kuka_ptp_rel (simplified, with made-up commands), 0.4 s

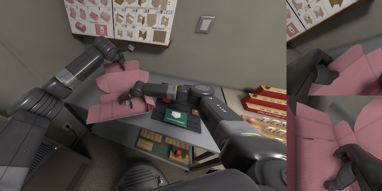R joints 74 22 -90 80 67 -43 10, 539 14 817, 1 0 -100, 61 79 1, 76, tips 15 2 124, 21 92 126, 5 94 125, -12 95 121, -28 96 106. L joints 84 12 -64 71 45 -72 48, 654 -10 1051, 14 -16 -98, -98 14 -16, 0, tips 15 -41 124, 21 -53 125, 4 -52 125, -12 -49 122, -27 -49 108. Torso joints 290. Base. Head -12 44. Camera 94 -17 1380, 67 -15 -73, -21 -98 1

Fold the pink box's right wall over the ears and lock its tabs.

R: PTP_REL {A1 4.48, A2 4.81, A3 2.79, A4 11.33, A5 -0.25, A6 -6.83, A7 6.85}
R: GRIP(79.6)
R: SET_thumb({thumb_x 0.1, thumb_y -4.5, thumb_z 0.0})
R: SET_index({index_x 0.1, index_y 1.9, index_z 0.1})
R: SET_middle({middle_x -0.8, middle_y 1.2, middle_z -0.3})
R: SET_little({little_x 0.6, little_y -1.9, little_z 1.1})
L: PTP_REL {A1 -0.82, A2 1.80, A3 -0.26, A4 5.69, A5 -1.86, A6 -1.76, A7 3.03}
L: SET_index({index_x -0.3, index_y 1.3, index_z -0.8})
L: SET_ring({ring_x 0.2, ring_y -1.2, ring_z 0.1})
